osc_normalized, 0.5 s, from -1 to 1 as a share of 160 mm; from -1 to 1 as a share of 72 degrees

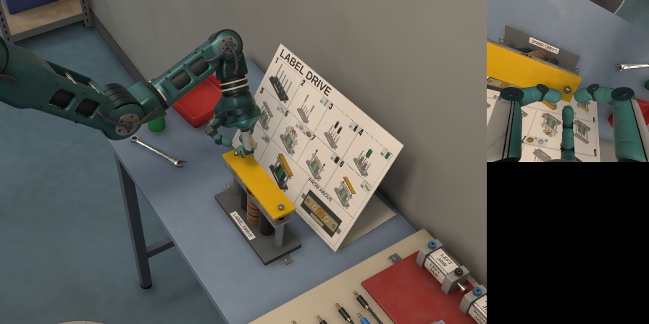R 551 -53 175, 0 0 -100, 20 98 0, 23, tips 0 -20 136, 17 10 136, -17 10 137. Base. Camera -37 -922 1263, 39 56 -74, 82 -57 1

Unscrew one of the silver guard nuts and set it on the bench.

[0.003, -0.003, -0.161, -0.001, 0.002, -0.059, 0.68, 0.000, 0.000, 0.000, 0.000, 0.000, 0.000, 0.000, 0.000, 0.000, 0.000, 0.000, 0.000]
